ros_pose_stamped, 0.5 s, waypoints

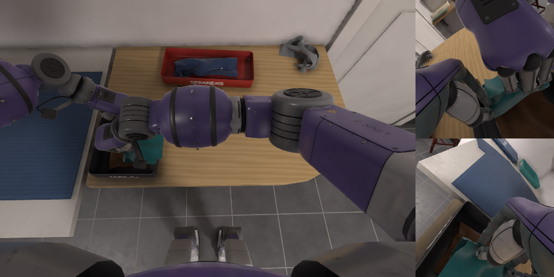R 295 236 106, 15 0 -99, 0 100 0, 0, tips 15 37 124, 19 52 125, 6 45 63, -10 43 56. L 371 236 106, -4 0 -100, 0 100 0, 0, tips 16 -37 124, 19 -52 125, 7 -45 63, -10 -43 56. Base. Head 0 66. Camera 89 0 639, 41 0 -91, 0 -100 0
right_pose: {position: {x: 0.2948, y: 0.2362, z: 0.1057}, orientation: {x: -0.001, y: 0.997, z: 0.000, w: 0.076}}
right_gripper: {position: 0.0000}
right_thumb: {thumb_x: 0.0151, thumb_y: 0.0371, thumb_z: 0.1238}
right_index: {index_x: 0.0192, index_y: 0.0524, index_z: 0.1249}
right_middle: {middle_x: 0.0061, middle_y: 0.0448, middle_z: 0.0628}
right_ring: {ring_x: -0.0100, ring_y: 0.0429, ring_z: 0.0557}
left_pose: {position: {x: 0.3715, y: 0.2365, z: 0.1059}, orientation: {x: 0.000, y: -1.000, z: 0.002, w: 0.019}}
left_gripper: {position: 0.0000}
left_thumb: {thumb_x: 0.0164, thumb_y: -0.0373, thumb_z: 0.1241}
left_index: {index_x: 0.0195, index_y: -0.0525, index_z: 0.1245}
left_middle: {middle_x: 0.0067, middle_y: -0.0448, middle_z: 0.0630}
left_ring: {ring_x: -0.0099, ring_y: -0.0429, ring_z: 0.0557}
base: {forward: 0.0000, left: 0.0000, turn_left: 0.000}
head: {pan: -0.001, tilt: 1.153}

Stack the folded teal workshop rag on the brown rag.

right_pose: {position: {x: 0.2952, y: 0.2698, z: 0.0829}, orientation: {x: -0.001, y: 0.997, z: 0.001, w: 0.078}}
right_thumb: {thumb_x: 0.0171, thumb_y: 0.0524, thumb_z: 0.1186}
right_index: {index_x: 0.0195, index_y: 0.0383, index_z: 0.1188}
right_middle: {middle_x: 0.0061, middle_y: 0.0448, middle_z: 0.0627}
right_ring: {ring_x: -0.0100, ring_y: 0.0424, ring_z: 0.0563}
left_pose: {position: {x: 0.3712, y: 0.2694, z: 0.0826}, orientation: {x: 0.000, y: -1.000, z: 0.001, w: 0.018}}
left_thumb: {thumb_x: 0.0171, thumb_y: -0.0537, thumb_z: 0.1180}
left_index: {index_x: 0.0196, index_y: -0.0389, index_z: 0.1184}
left_middle: {middle_x: 0.0067, middle_y: -0.0448, middle_z: 0.0629}
left_ring: {ring_x: -0.0099, ring_y: -0.0427, ring_z: 0.0558}
base: {forward: 0.0000, left: -0.0001, turn_left: 0.000}
head: {pan: -0.001, tilt: 1.150}
